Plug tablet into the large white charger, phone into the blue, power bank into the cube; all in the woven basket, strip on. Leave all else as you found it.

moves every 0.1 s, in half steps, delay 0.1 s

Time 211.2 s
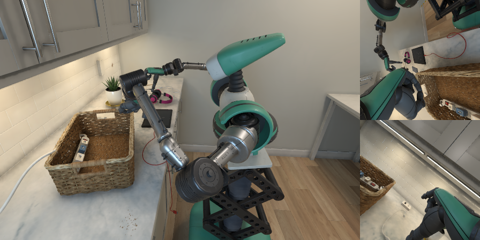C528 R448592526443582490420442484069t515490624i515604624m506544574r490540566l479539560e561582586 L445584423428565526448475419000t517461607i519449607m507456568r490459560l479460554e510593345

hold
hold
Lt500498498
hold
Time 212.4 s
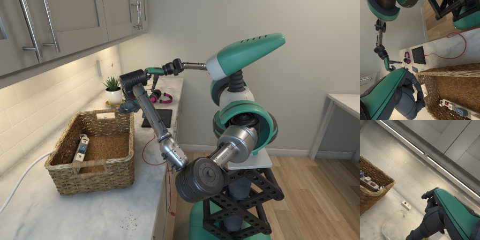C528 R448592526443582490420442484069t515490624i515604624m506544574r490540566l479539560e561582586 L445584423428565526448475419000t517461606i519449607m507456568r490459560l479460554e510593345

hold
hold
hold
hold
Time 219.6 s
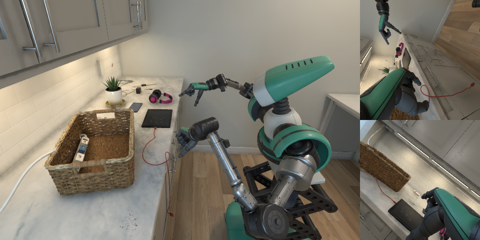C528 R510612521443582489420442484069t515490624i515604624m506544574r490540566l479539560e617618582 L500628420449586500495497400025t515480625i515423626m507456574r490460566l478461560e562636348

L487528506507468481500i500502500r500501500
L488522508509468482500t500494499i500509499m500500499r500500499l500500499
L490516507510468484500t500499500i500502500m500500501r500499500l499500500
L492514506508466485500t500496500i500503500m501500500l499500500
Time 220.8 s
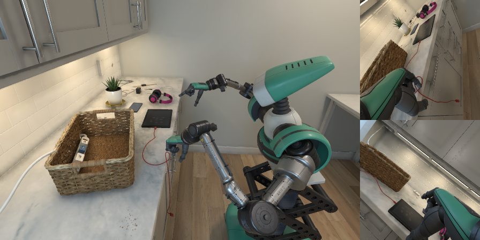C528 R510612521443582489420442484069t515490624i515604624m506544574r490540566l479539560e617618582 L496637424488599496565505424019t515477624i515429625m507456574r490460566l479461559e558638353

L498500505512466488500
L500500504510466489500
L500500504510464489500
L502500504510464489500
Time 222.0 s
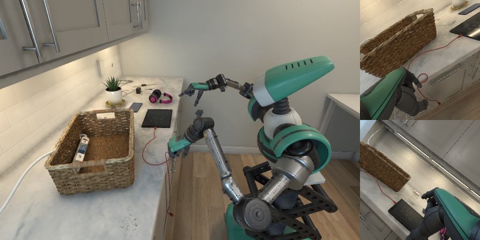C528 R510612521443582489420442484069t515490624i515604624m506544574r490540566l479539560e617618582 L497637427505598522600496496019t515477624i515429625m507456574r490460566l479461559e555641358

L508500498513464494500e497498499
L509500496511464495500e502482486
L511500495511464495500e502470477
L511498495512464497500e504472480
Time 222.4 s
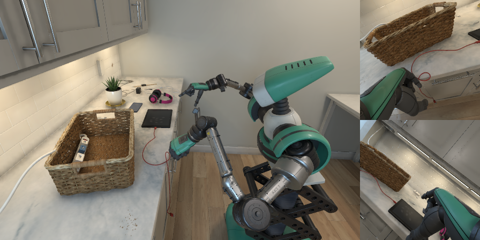C528 R510612521443582489420442484069t515490624i515604624m506544574r490540566l479539560e617618582 L499637427502595531597491523019t515477624i515429625m507456574r490460566l479461559e556638356

L512500492511462499500e505478482
L514498491511462499500e505472482
L515500493511464499500e503480488
L515502493511464499500
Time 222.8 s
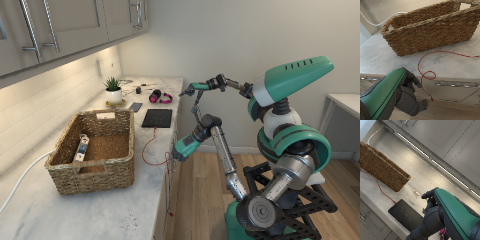C528 R510612521443582489420442484069t515490624i515604624m506544574r490540566l479539560e617618582 L501637426493592538587488548019t515477624i515429625m507456574r490460566l479461559e557633352

L514504491511464499500
L515508491511462499500
L518518492511462499500
L518532492509464500500
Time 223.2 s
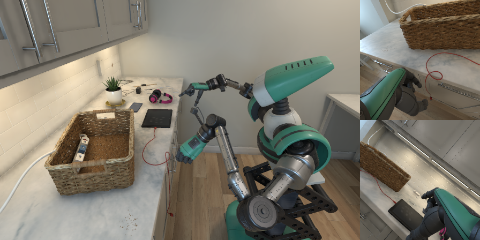C528 R510612521443582489420442484069t515490624i515604624m506544574r490540566l479539560e617618582 L504638424481589542571483568019t515477624i515429625m507456574r490460566l479461559e557636353

L519556489510464502500
L520576486509464505500
L522594485507468506500e537534480
L522602485507472506500e543532478
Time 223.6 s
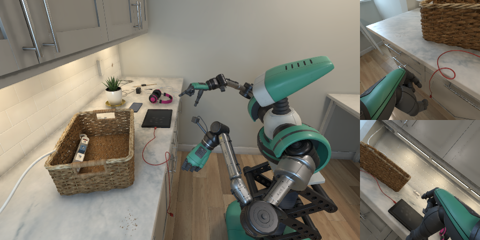C528 R510612521443582489420442484069t515490624i515604624m506544574r490540566l479539560e617618582 L507649422470586541554480582019t515477624i515429625m507456574r490460566l479461559e560641352

L521608488507472506500e544536480
L521608488507472506500e541536488
L520608486505474506500e540536492
L522608485505474506500e538536496
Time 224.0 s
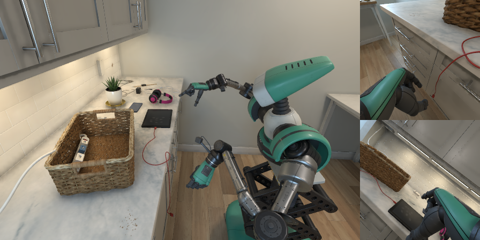C528 R511612521443582489420442484069t515490624i515604624m506544574r490540566l479539560e617618582 L511672419458582538537477590019t515477624i515429625m507456574r490460566l479461559e569648348

L523608487505472506500e534536502
L521608488505472506500
L519608489507474506500e545552517
L519604489507474506500e557562522
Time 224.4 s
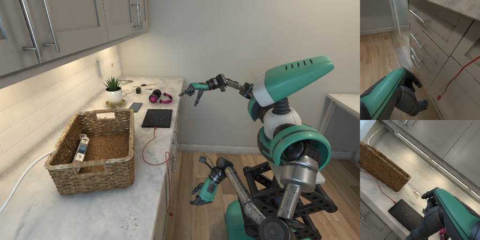C528 R510612521443582489420442484069t515490624i515604624m506544574r490540566l479539560e617618582 L515698416445578530517475595019t515477624i515429625m507456574r490460566l479461559e579659349

L514568491504482505500e542544520
L505526497e518518509
hold
hold
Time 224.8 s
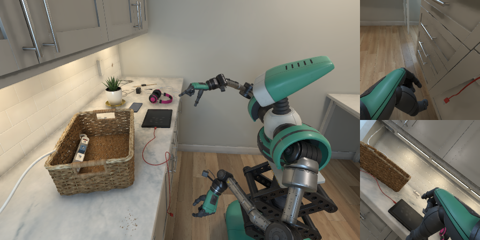C528 R511612521443582489420442484069t515490624i515604624m506544574r490540566l479539560e617618582 L517710414440576527508473596019t515477624i515429625m507456574r490460566l479461559e585665352

hold
hold
L500498500
L499498498
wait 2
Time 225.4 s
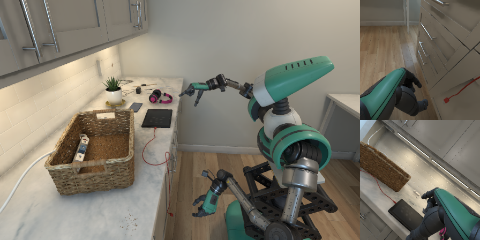C528 R510612521443582489420442484069t515490624i515604624m506544574r490540566l479539560e617618582 L517709414440576527509473596019t515477624i515429625m507456574r490460566l479461559e585665352

hold
L496544500501492502500e524530522
L485586500504484505500e544558548
L466600507504484505500e545566568
L446590512502490504500e529560581
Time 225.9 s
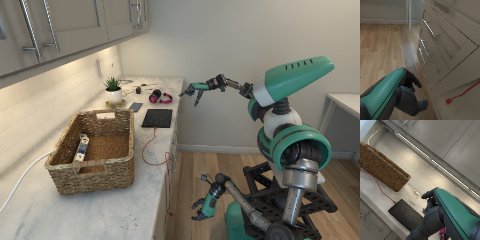C528 R511612521443582489420442484069t515490624i515604624m506544574r490540566l479539560e617618582 L515718414438575524504472596019t515477624i515429625m507456574r490460566l479461559e589670356

L429580518e513552591
L428570520e500540590
L453542513e497522561
L483514506
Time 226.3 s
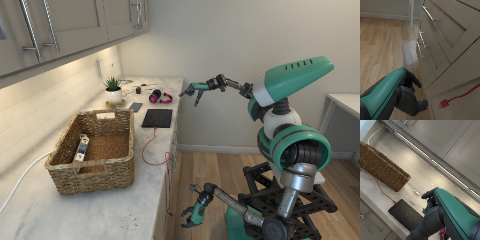C528 R510612521443582490420442484069t515490624i515604624m506544574r490540566l479539560e617618582 L501737418436574522500471596019t515477624i515429625m507456574r490460566l479461559e592682377

hold
hold
L489496518496498500500e494508529
L480492538492496502500e489512556
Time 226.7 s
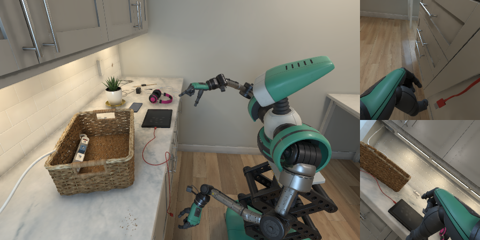C528 R511612521443582490420442484069t515490624i515604624m506544574r490540566l479539560e617618582 L500738418436574522500471596019t515477624i515429625m507456574r490460566l479461559e592683379

L479490545490496502500e482510561
L480494538490498502500
L481508524
L477518513
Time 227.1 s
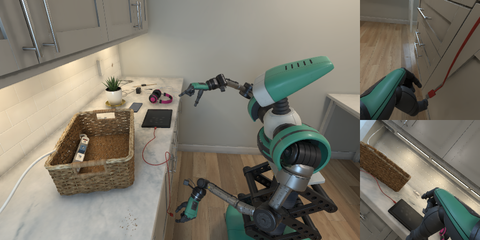C528 R511612521443582489420442484069t515490624i515604624m506544574r490540566l479539560e617618582 L495737426435574516498478597019t515477624i515429625m507456574r490460566l479461559e588684390

L480520505
L486516502
L493508503
L496504502
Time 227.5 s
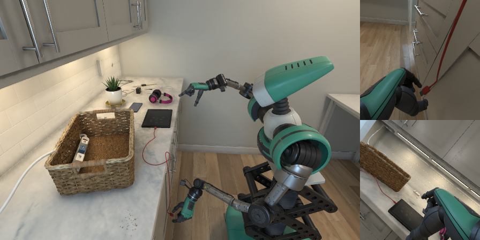C528 R510612521443582490420442484069t515490624i515604624m506544574r490540566l479539560e617618582 L491741427435574516498478597019t515477624i515429625m507456574r490460566l479461559e585683393

hold
hold
hold
L502498499495496498500t500495500i500504500
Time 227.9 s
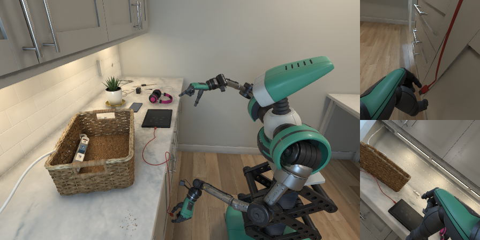C528 R510612521443582489420442484069t515490624i515604624m506544574r490540566l479539560e617618582 L491741427435574516498478597019t515477624i515429625m507456574r490460566l479461559e585683393

L502498499492492497500
Li500504500
Lt500496500i500504500
Li500504500
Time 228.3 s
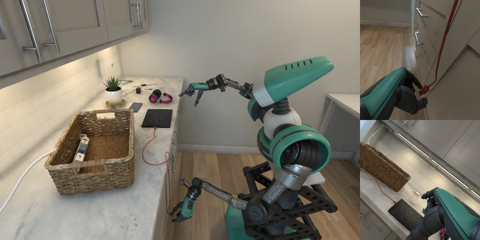C528 R510612521443582489420442484069t515490624i515604624m506544574r490540566l479539560e617618582 L491741427435576511495481598013t515472624i515433625m507456574r490460566l479461559e584683395

L500498500t500497500i500504500
L500498500t499497500i500504500
Lt499497500i500504500
Lt500497500i501505500
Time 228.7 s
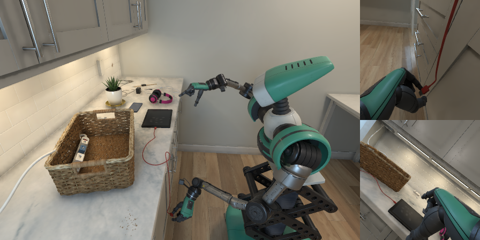C528 R510612521443582489420442484069t515490624i515604624m506544574r490540566l479539560e617618582 L491741427435576511494481598006t515468624i515439625m507456574r490460566l479461559e584683395

Lt500496500i500505500
Lt500496500i500505500
Lt500496500i500505500
Lt500496500i501505500
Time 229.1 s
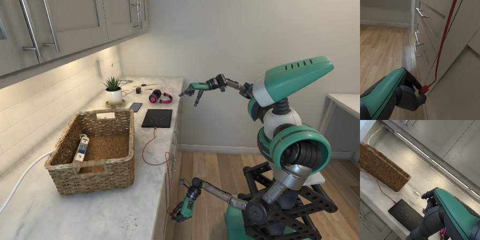C528 R510612521443582489420442484069t515490624i515604624m506544574r490540566l479539560e617618582 L491741427435576511494481598000t515464624i516444626m507456574r490460566l479461559e584683395

Lt500496500
Lt501496499i501505498m500500499
Lt501491497i501510496m500500497r500500497l500500498
Lt502486495i502514494
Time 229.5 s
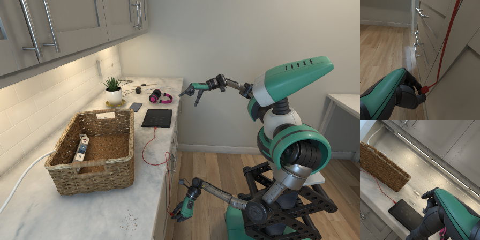C528 R510612521443582489420442484069t515490624i515604624m506544574r490540566l479539560e617618582 L491741427435576511494481598000t515462624i517448625m507456573r490460566l479461559e584683395

Lt501487495i502511495m500500497r500500497l501500497
Li502511496m500500497r500500497
Lm500500497l501499498
Lm500500497r500500497l500500498
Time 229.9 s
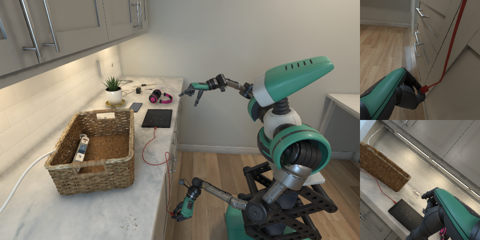C528 R510612521443582489420442484069t515490624i515604624m506544574r490540566l479539560e617618582 L491741427435576511494481598000t515460623i517450625m507456569r490460562l479461556e584683395

Lm500500497r500500497l500500498
Lm500500497l500500498
Lm500500497r500499497l500499498
Lm500500497l500499498
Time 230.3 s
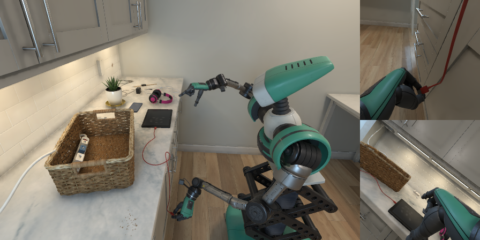C528 R510612521443582489420442484069t515490624i515604624m506544574r490540566l479539560e617618582 L491741427435576511494481598000t515461623i517450625m507456566r491460559l479460553e584683395

hold
Lm500499498r499499499l500499499
Lr499499499l500499499
hold
Lr500499499
hold
Lr500499499
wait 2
Lt501491497i501508497
